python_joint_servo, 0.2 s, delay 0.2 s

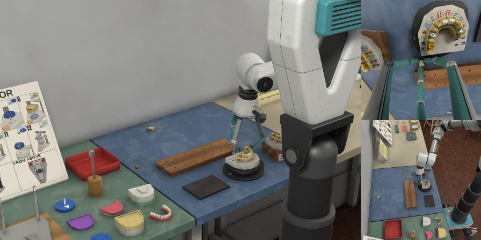R joints 45 51 -84 117 44 -75 17, 456 -194 15, 12 0 -99, 59 80 7, 17, tips 0 -14 200, 12 7 200, -15 8 200. Torso joints 513. Base. Camera -753 878 869, 74 -52 -42, -58 -82 -1
arm.servo_j([0.781, 0.886, -1.463, 2.039, 0.774, -1.311, 0.302])
arm.gripper.move(0.017)
arm.move_thumb(0.000, -0.014, 0.200)
arm.move_index(0.012, 0.007, 0.200)
arm.move_middle(-0.015, 0.008, 0.200)
torso.move(0.513)
base.move(0.000, 0.000, 0.000)

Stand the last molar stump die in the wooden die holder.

arm.servo_j([0.772, 0.923, -1.459, 2.055, 0.776, -1.294, 0.287])
arm.gripper.move(0.020)
arm.move_thumb(0.000, -0.017, 0.200)
arm.move_index(0.014, 0.008, 0.200)
arm.move_middle(-0.015, 0.008, 0.199)
